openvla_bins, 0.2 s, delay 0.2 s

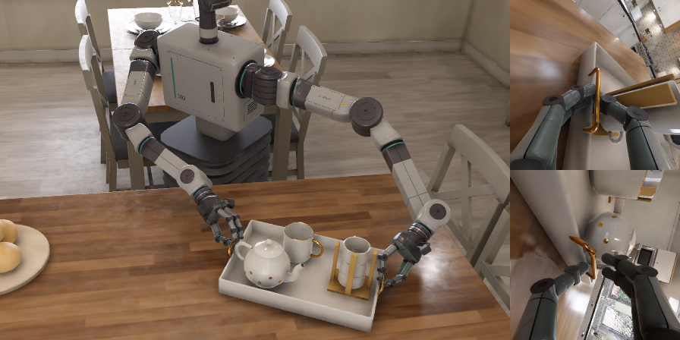R -60 196 1659, 55 71 -44, 42 -69 -59, 19, tips 0 -18 145, 12 17 147, -12 17 147. L 341 288 1567, -67 69 -27, -66 -72 -21, 0, tips 0 5 144, 12 -6 146, -12 -18 146. Camera 1133, 4 -84 -54

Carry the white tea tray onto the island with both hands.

128 128 127 128 128 128 9 128 131 128 128 126 128 128 126 128 128 128 128 128 128 128 0 128 128 128 128 128 128 128 128 128
